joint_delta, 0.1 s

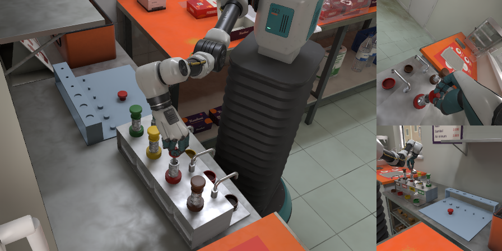R joints 65 -8 51 28 -97 -58, 649 -59 1048, 2 -4 -100, 31 95 -3, 5, tips 15 36 124, 24 58 124, 7 54 125, -10 43 56, -22 42 51. Torso joints 395. Base. Camera 1319 331 1834, -66 -35 -67, -52 85 7

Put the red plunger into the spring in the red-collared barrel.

R486500486498523487495t501511497i499494498m500496498r500500500l500500500 B500500500
